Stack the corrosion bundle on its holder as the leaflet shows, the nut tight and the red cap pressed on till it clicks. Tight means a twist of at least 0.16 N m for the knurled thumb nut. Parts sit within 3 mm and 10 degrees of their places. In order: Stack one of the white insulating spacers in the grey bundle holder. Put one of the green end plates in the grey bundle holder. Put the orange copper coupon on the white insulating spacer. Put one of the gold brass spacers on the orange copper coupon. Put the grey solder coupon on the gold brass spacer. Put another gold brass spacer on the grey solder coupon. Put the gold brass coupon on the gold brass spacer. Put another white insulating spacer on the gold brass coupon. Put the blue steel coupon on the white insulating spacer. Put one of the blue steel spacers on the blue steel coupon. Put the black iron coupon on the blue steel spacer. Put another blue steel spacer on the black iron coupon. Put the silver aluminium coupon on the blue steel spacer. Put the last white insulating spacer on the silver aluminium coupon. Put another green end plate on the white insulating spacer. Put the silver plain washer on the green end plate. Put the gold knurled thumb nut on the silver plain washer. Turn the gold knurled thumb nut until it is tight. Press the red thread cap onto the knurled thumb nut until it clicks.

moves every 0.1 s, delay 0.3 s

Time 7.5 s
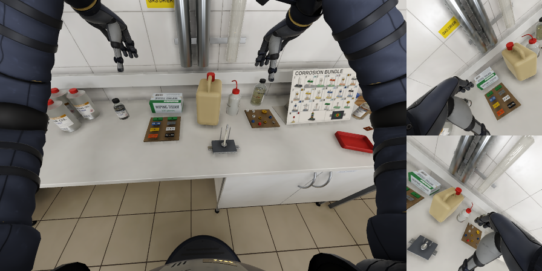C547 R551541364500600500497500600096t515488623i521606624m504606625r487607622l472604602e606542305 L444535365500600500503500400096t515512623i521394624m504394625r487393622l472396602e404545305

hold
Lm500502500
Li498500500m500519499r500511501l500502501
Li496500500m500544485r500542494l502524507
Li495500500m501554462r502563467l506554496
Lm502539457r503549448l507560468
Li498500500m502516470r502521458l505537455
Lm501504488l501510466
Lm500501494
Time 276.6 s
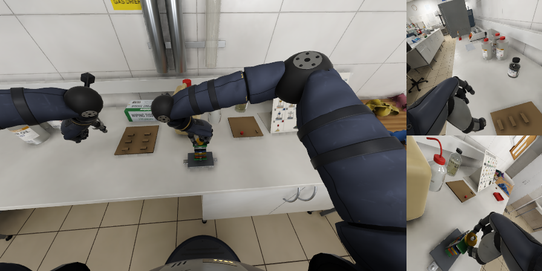C547 R500601340500600500592500538013t512527624i516565625m507545563r490542556l478542551e550528317 L399588340492592539598500520039t515491624i515416625m507456574r490460566l479461560e376525270

Rt504506499i501495499
Rt500499500i500501500
Rt501498500i501502500
Rt501497500i500503500
Rt501496500i500503500
Rt502495500i500505500m500499505r500499504l500498504
Ri500503500m500500506l500499503
Rt502498500m500500506r500498506l501498506
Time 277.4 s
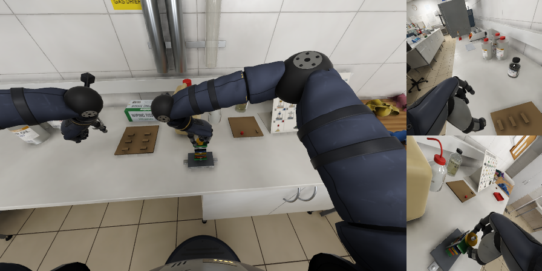C547 R499601340500600500593500538018t512524624i516569625m507545563r490543556l478542551e550528317 L399588340492592538598500520039t515491624i515416625m507456574r490460566l479461560e377525270

Rm499500506r500499503l501500503
R500500500500498500500t501501500m499499505r500500502l500500503
R500500501500485500500r500500502l500500502
R500499502500471500500
R500499501500464500500r500500502
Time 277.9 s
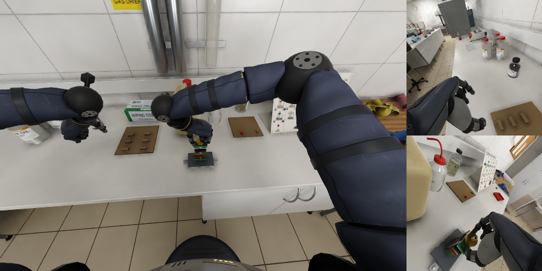C547 R499601340500600500593500538024t514520624i516573625m506544571r490541562l478540556e550528317 L399588340492592538598500520039t515491624i515416625m507456574r490460566l479461560e377525270

R500499500500465500500i499500500r500500502l501500501
R500499500500478501500r500500502
hold
hold
hold
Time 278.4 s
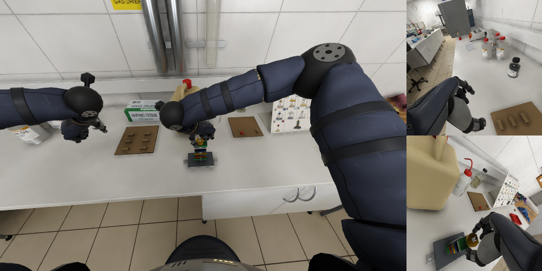C547 R499601341500600500564500577022t515521624i515573625m506543574r490541564l478540559e558525316 L399588340492592539598500520039t515491624i515416625m507456574r490460566l479461560e376525270

Rt500504500i500495500
hold
Ri500495500
Rt500503501i500494500
Rt500498500
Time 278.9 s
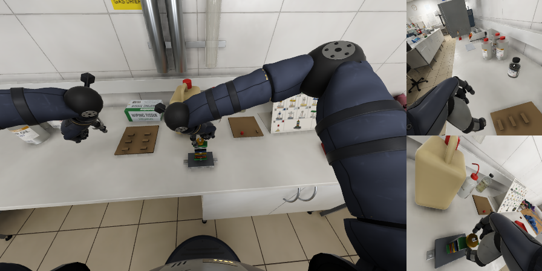C547 R499601341500600500559501581021t515521624i515573625m506543574r490541566l479540559e560524316 L399588340492592538598500520039t515491624i515416625m507456574r490460566l479461560e377525270

Rt501500500i500498500
Rt501509498i501491497m500500499r500500499
Rt502518496i503483495m500500497r500500497l500500497
Rt502523493i504478492
Rm500500497r500500497
R500500500500503500500i503477492m500500497r500500497l501501498
R500500500500509500500m500500497l501501498
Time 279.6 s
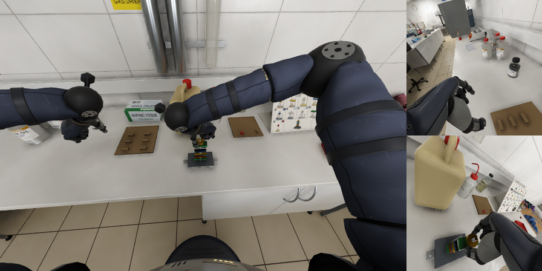C547 R499601341500600500559501581015t515525624i516566625m506544572r490541564l479540558e559524316 L399588340492592538598500520039t515491624i515416625m507456574r490460566l479461560e376525270

R499500500500513500500m500500497r500500497l501501498
R499500500500515500500t502522494i501478492m500500497l500500498
R500500500500515500500t504522494m501500497r500501497l500500498
R500500500500515500500
R501500499500515499500t509522494m500501498r500501498l500501498
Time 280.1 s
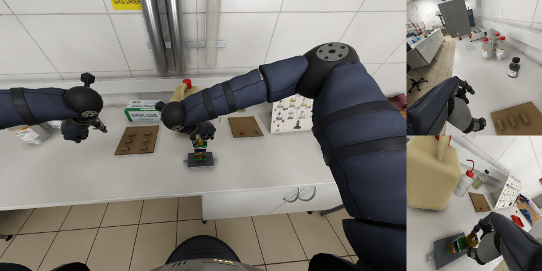C547 R499601340500600500570501572013t513526624i518566625m506544567r490541560l479541554e556525317 L399588340492592538598500520039t515491624i515416625m507456574r490460566l479461560e376525270

R501500498500515499500
R500500498500515500500t512523494m500501498r500501499
R500500499500515500500
R499500501500512500500
hold
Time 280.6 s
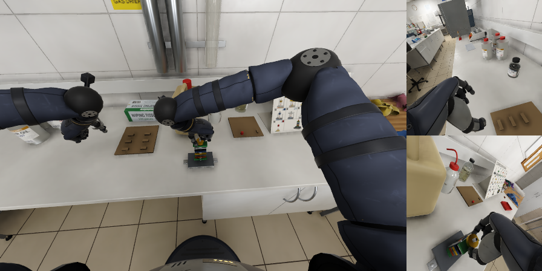C547 R499601341500600500585500552014t509526624i516565625m506544564r490542557l478541551e552527317 L399588340492592538598500520039t515491624i515416625m507456574r490460566l479461560e377525270

R499500502t512522494r499501499
hold
Rt513522493i503479493
R500500500500500500500
hold
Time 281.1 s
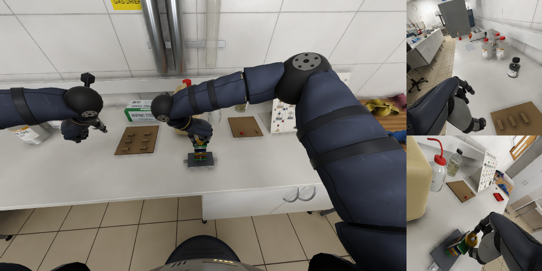C547 R499601340500600500592500538013t510527624i515565625m507545562r490543556l478542551e550529317 L399588340492592539598500520039t515491624i515416625m507456574r490460566l479461560e376525270

R499500502
R499500502t512521493
Rt508513497i502487496
Rt501502500i500498500
Rt500499500i500501500
Rt501498500i500502500
Rt501497500i500503500
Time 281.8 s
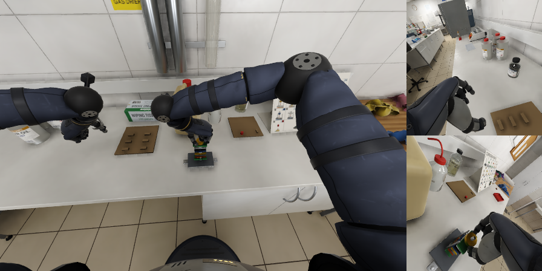C547 R500601340501600499592500539013t511527624i515566625m507545562r490543556l478542551e550529317 L399588340492592539598500520039t515491624i515416625m507456574r490460566l479461560e376525270

Rt502495500i500505500m500499502r500499501l500499501
Rt503495500i500505500m500499506r500499502
Rt503497501i500503500m500498507r500498506l501498505
Rm500499507r500499504l501499504
Rt501501500m499500506l501498503
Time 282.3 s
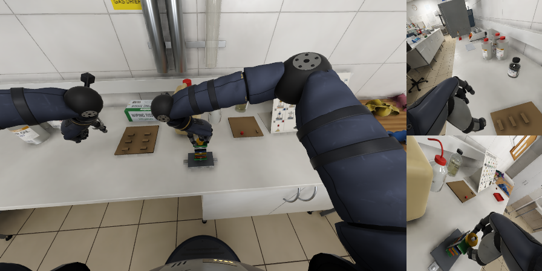C547 R499601340500600500592500538020t511523624i515570626m507545563r490543556l478541551e550529317 L399588340492592538598500520039t515491624i515416625m507456574r490460566l479461560e377525270

R500500500500495500500t501501500r500500502l501499503
R500500501500481501500
R500499501500468501500r500500502
R500499501501464500500r500500502l500500501
R501500500501469500500r500500502l500500501
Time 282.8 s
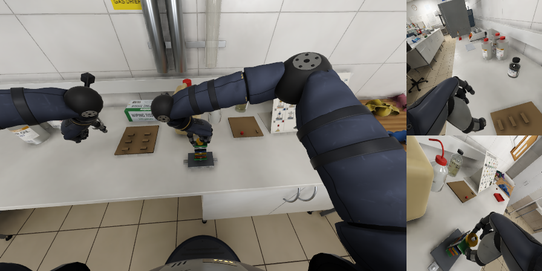C547 R499601340500600500591500541023t514520624i515574626m506543573r490541561l479539556e550529317 L399588340492592538598500520039t515491624i515416625m507456574r490460566l479461560e377525270

R500500499500483500500r500500502
Rl500501501
hold
Rt500503500i500497500
Rt500505500i500494500
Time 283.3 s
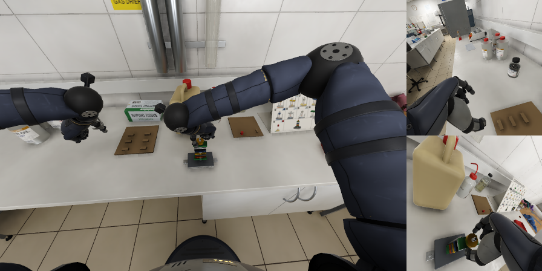C547 R499601341500600500559500581023t514520624i515574626m506543573r490541565l479538559e559525316 L399588340492592539598500520039t515491624i515416625m507456574r490460566l479461560e376525270

R501500500t500505500
Rt500505500i500494500
Rt501500500i500494500
Rt500501500i500498500
Rt501509498i501492498
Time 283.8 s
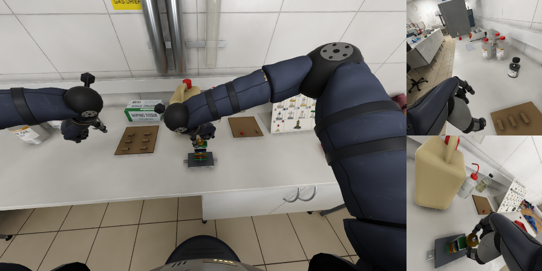C547 R499601340500600500559500581017t515524625i515569626m506543573r490541566l478539559e559525316 L399588340492592538598500520039t515491624i515416625m507456574r490460566l479461560e376525270

Rt501518495i502484495m500500497r500500497l501500497
Rt502525492i503477492
R500500500500505500500m500500497r500500497
R500499500500511500500t502524493i504477492m500500497r500500497l501500498
R500499500500514500500m500500497l501500498
R501500500500515500500m500500497r500500497l500500498
R501500500500515500500t506524493m500500497l500500498
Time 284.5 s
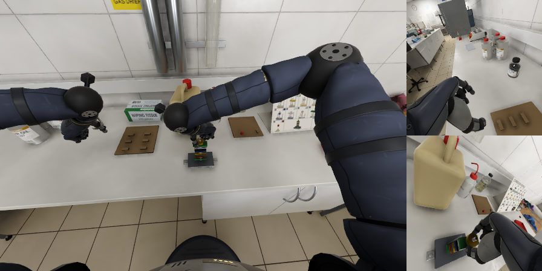C547 R499601341500600500561500579013t514526624i515566625m506543571r490541563l479539557e559525317 L399588340492592538598500520039t515491624i515416625m507456574r490460566l479461560e377525270

R501499499500515500500m500500497r500501497l500500498
R501499499500515500500
R500500499500515500500t510524493m500501498r500501498l500501498
R500500499500515500500
R500499499499515500500t513524493i502478492m500501498r500501499l500501499
